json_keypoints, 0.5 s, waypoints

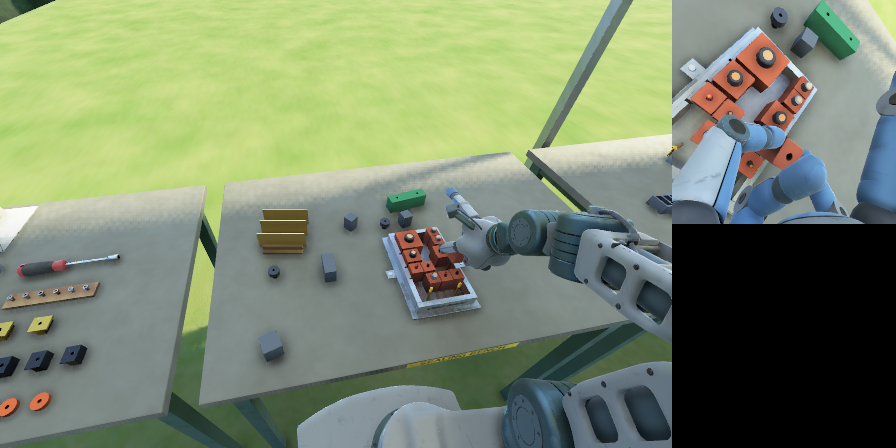R 412 -222 111, 59 -2 -81, -3 -100 1, 23, tips 0 -12 154, 129 0 134, 0 30 162, 24 0 99. Base. Camera 19 147 654, 69 -14 -71, -20 -98 0
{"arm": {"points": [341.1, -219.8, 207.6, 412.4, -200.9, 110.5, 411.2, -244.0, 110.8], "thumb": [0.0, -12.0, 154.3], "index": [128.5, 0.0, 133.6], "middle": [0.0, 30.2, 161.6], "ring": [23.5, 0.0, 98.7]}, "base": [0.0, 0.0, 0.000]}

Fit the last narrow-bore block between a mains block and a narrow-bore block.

{"arm": {"points": [345.3, -207.1, 207.8, 416.3, -200.7, 110.2, 414.4, -229.3, 111.1], "thumb": [0.0, -2.3, 148.8], "index": [127.9, 0.0, 133.2], "middle": [0.0, 9.6, 154.0], "ring": [23.5, 0.0, 98.5]}, "base": [0.1, 0.0, 0.001]}
